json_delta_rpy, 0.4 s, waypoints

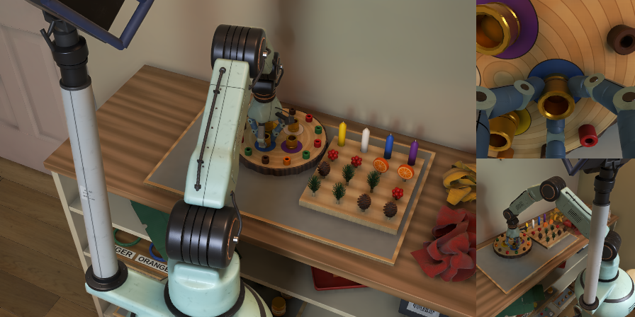R 552 138 61, 1 0 -100, -67 74 0, 25, tips 0 -20 146, 18 10 146, -18 10 146. Base. Camera -690 -456 1258, 64 35 -68, 45 -89 -4

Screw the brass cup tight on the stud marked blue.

{"arm": {"position": {"x": -0.3, "y": 0.9, "z": 0.9}, "rotation": {"roll": 0.2, "pitch": 0.3, "yaw": -51.3}, "grip": 0.07, "thumb": {"thumb_x": 0.0, "thumb_y": 19.7, "thumb_z": -10.5}, "index": {"index_x": -25.3, "index_y": -14.1, "index_z": -16.5}, "middle": {"middle_x": 24.7, "middle_y": -14.5, "middle_z": -16.0}}, "base": {"forward": -0.5, "left": 0.2, "turn_left": 0.0}}
